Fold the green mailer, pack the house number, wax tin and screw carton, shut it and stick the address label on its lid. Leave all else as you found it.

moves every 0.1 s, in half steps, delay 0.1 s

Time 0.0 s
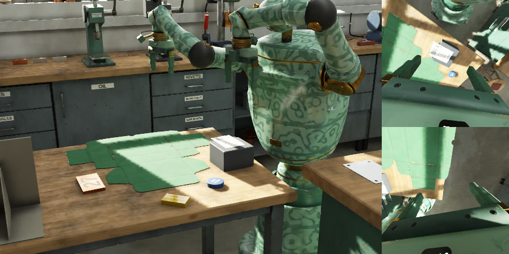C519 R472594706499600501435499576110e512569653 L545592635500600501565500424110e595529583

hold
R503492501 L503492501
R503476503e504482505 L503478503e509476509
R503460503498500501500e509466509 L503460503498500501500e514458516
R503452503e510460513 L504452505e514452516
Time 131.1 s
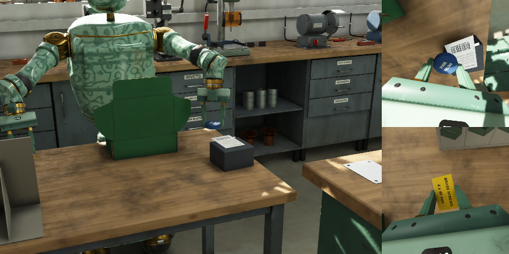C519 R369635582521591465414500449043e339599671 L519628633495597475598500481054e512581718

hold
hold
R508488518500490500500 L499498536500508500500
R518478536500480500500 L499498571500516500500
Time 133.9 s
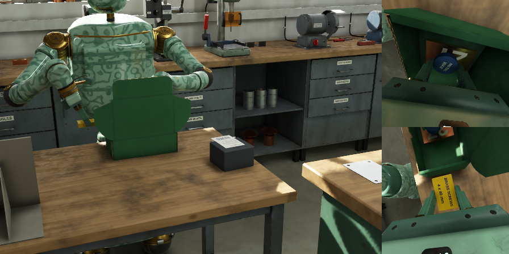C519 R407630647539591512531500405043e331609678 L460653666475597492531501405054e514607730

hold
hold
hold
hold
R547500516 L501450497
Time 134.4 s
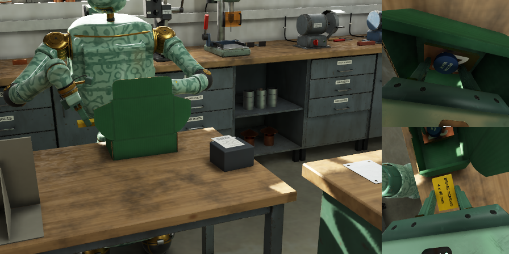C519 R407630647539591512531500405043e331609678 L460656666475597492531500405066e514609731

R595502530 L500402496500498500500
R611502533500498500500e589512484 L502382495
R612504535e593514491 L504386498501500502492
R610506534e593512497 L525400511498500510500
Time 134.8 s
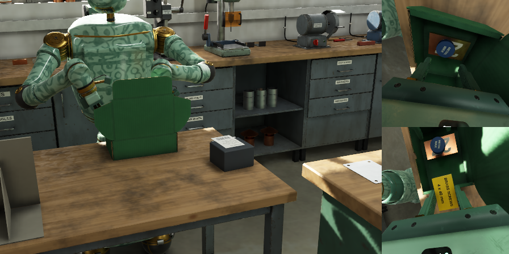C519 R426631653538591514532501405043e343611675 L460636665475597491532499405066e516599727

R600516532 L552422527495500522479
R565554523 L579452543491500533500
R524592509 L594478552489500538486e574536609
R503600501 L599488554488500541500e563540621
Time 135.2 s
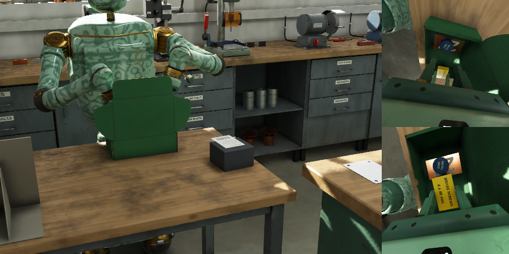C519 R443640658538592513532500405043e360615676 L473622671459590486532500405031e528594736

R497588499 L602490551488502543484
R498566501 L606490527486502546500
R498544501500502500512 L602494493484500547486
R497524499 L595496457486500546500
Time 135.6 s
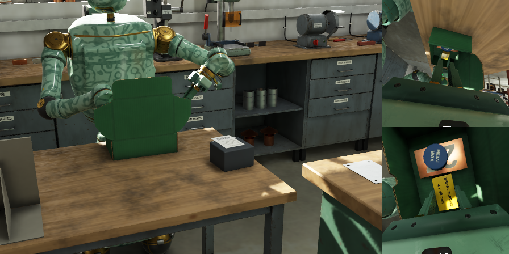C519 R443656658538591513532500405043e360625684 L495620678432570478532500405000e538601759

L580498435488500541500
L544500452491498524500
hold
hold
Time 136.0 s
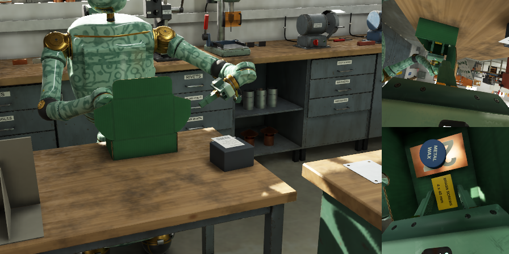C519 R443659658538591513532501405055e360626685 L509620668418550473532501405000e535603753

hold
hold
hold
hold
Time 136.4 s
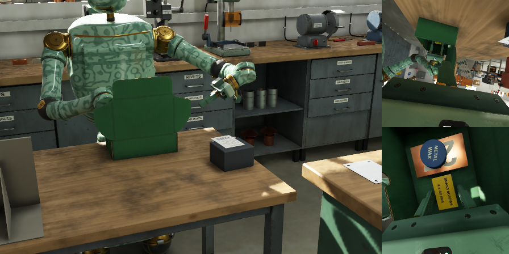C519 R443658658538591513532500405055e360626685 L509620668418550472532500405000e535603753

R501448502
R500396500
R498376501e504442454
R496378500
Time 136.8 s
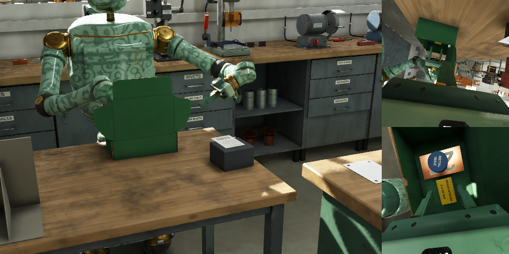C519 R443644658539591513531500405055e360621681 L509619668418550472532500405000e535603753

R479384498503498497500
R458394495503498492500
R428410491505500487500
R407426487507500481503e411480498
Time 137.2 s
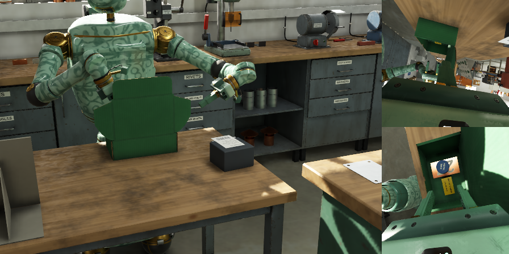C519 R437621657542590514532500405055e356608672 L509620668418550472532500405000e535603753

R398436487507498481500e406488510
R394436484507498481500e405482514
R407436474508500479500e421480516
R429440460509500476500e448484510
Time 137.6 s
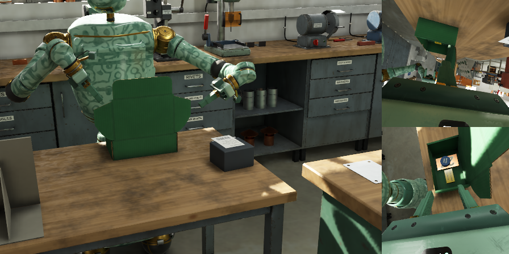C519 R415607653555582518532500405058e336604673 L509619668418550472532500405000e535603753

R487460438509498476500e510494493
R546482418509500476500
R581496411508500479500
R579498418505500482500
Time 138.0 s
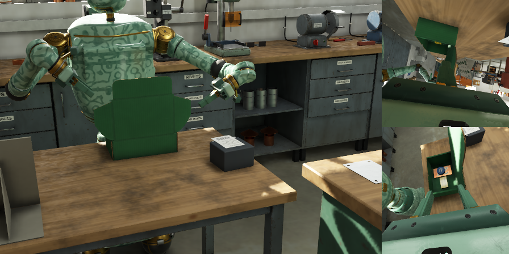C519 R416600638568569524532501405058e336602672 L509620668418550472532500405000e535603753

R548498452502502490500
R518498485
hold
R500500500499502498500
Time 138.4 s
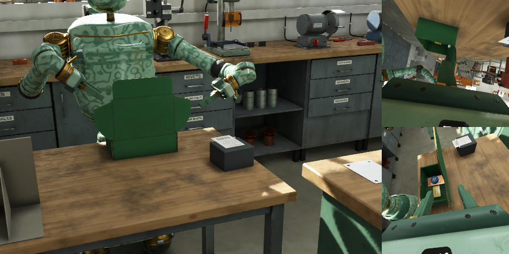C519 R424600630572564525532501405058e350599669 L509619668418550472532500405000e535603753

hold
hold
R522518510498500501494 L501498464500502500500
R542538516498500501486 L505496428
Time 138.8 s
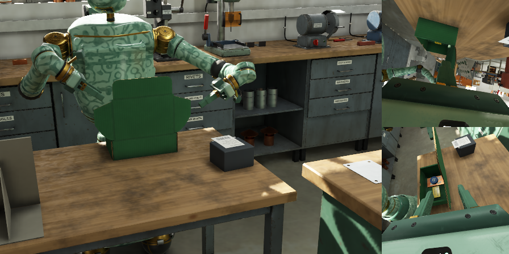C519 R425600630573564524532500405058e350600669 L509620668418550472532500405000e535603753

R550546515e535536515 L496498414500502500500
R547542516500500500496 L482498420
R536532517 L455496444
R523520512500502500485 L436496465
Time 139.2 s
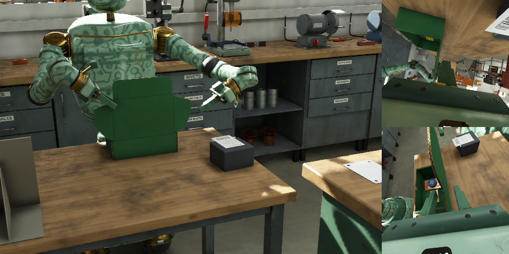C519 R436610633572564525532500405040e356606672 L506619650417549474530501405000e525595733

R511508506 L453500484
R503502501500500500475
L500498500
hold
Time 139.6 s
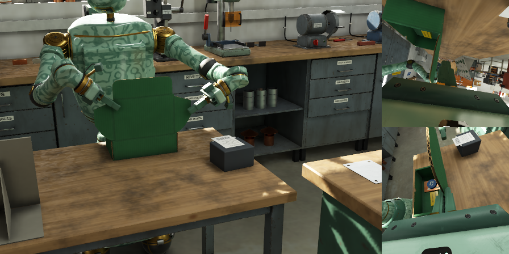C519 R438612634572564524532500405003e358608673 L499619647418550474531501405000e522597731

hold
L499498503498500501517
L495498509
L492500517500500500537
L489500520
